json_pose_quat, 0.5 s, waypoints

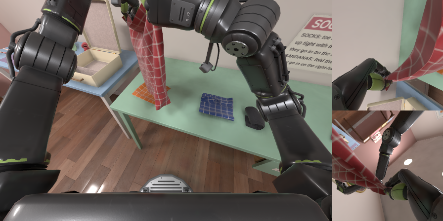R 461 31 687, 89 38 25, -39 92 0, 0, tips 16 48 123, 21 55 127, 4 51 126, -13 47 122, -27 49 110. L 728 167 577, 48 32 -82, -57 82 -1, 0, tips 16 -43 125, 23 -54 127, 4 -49 125, -13 -47 122, -27 -49 110. Base. Head 0 52. Camera 99 0 720, 61 0 -79, 0 -100 0
{"right": {"position": [0.461, 0.031, 0.687], "rotation": [0.775, -0.122, 0.599, 0.158], "gripper": 0.000, "thumb": [0.016, 0.048, 0.123], "index": [0.021, 0.055, 0.127], "middle": [0.004, 0.051, 0.126], "ring": [-0.013, 0.047, 0.122], "little": [-0.027, 0.049, 0.110]}, "left": {"position": [0.728, 0.167, 0.577], "rotation": [0.290, -0.284, 0.910, 0.087], "gripper": 0.000, "thumb": [0.016, -0.043, 0.125], "index": [0.023, -0.054, 0.127], "middle": [0.004, -0.049, 0.125], "ring": [-0.013, -0.047, 0.122], "little": [-0.027, -0.049, 0.110]}, "base": [0.000, 0.000, 0.000], "head": [0.000, 0.907]}

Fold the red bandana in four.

{"right": {"position": [0.450, 0.045, 0.637], "rotation": [0.814, -0.133, 0.527, 0.203], "thumb": [0.019, 0.078, 0.106], "index": [0.019, 0.030, 0.116], "middle": [0.005, 0.041, 0.120], "ring": [-0.013, 0.048, 0.122]}, "left": {"position": [0.745, 0.172, 0.609], "rotation": [0.416, -0.196, 0.883, 0.090], "thumb": [0.019, -0.077, 0.106], "index": [0.019, -0.032, 0.116], "middle": [0.005, -0.041, 0.121], "ring": [-0.013, -0.048, 0.122]}}
